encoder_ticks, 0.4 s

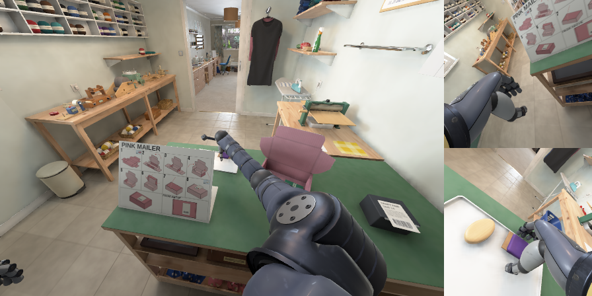R joints 37 40 -5 58 9 -71 46, 597 -617 25, 0 0 -100, 50 -87 0, 75, tips 15 1 125, 21 92 126, 4 92 125, -13 92 122, -27 94 108. L joints 44 60 -41 125 61 -65 20, 496 190 181, 11 -8 -99, -82 56 -14, 33, tips 15 -23 125, 21 -71 125, 4 -71 125, -13 -71 121, -27 -74 109. Torso joints 736. Base. Head -48 36. Camera 109 -65 613, 54 -60 -59, -74 -67 0
2466,2501,1988,2706,2150,1238,2572,75,15,1,125,21,92,126,4,92,125,-13,92,122,-27,94,108,2552,2727,1581,3471,2744,1303,2281,33,15,-23,125,21,-71,125,4,-71,125,-13,-71,121,-27,-74,109,736,0,0,2048,1502,2459

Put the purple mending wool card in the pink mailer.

2450,2501,1992,2730,2149,1228,2582,65,15,7,125,21,88,126,4,87,125,-13,88,122,-28,89,109,2552,2727,1581,3472,2744,1303,2282,33,15,-23,125,21,-70,125,4,-71,125,-13,-71,121,-27,-73,109,736,0,0,2048,1503,2459
